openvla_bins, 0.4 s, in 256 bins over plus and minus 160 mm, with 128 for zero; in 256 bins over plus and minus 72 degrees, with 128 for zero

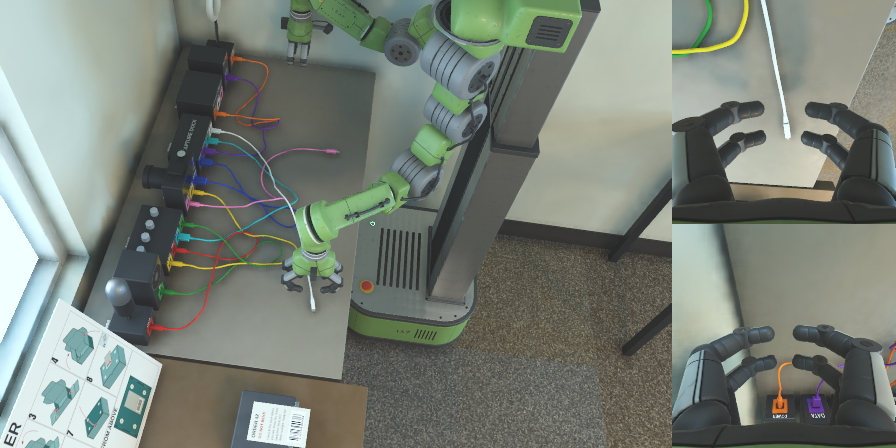R -107 -478 1844, -8 56 82, -12 82 -57, 17, tips 18 -17 131, 18 17 130, -18 17 131, -18 -16 131. L -56 141 1475, -8 57 82, 100 5 5, 40, tips 18 28 131, 18 -28 130, -18 -28 131, -18 28 131. Base. Camera 1337, 8 -56 -82

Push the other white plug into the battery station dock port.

128 128 128 128 128 128 36 128 128 128 128 128 128 128 128 128 128 128 128 128 128 127 129 128 128 62 128 124 127 128 132 128 128 132 128 128 124 128 128 128 128
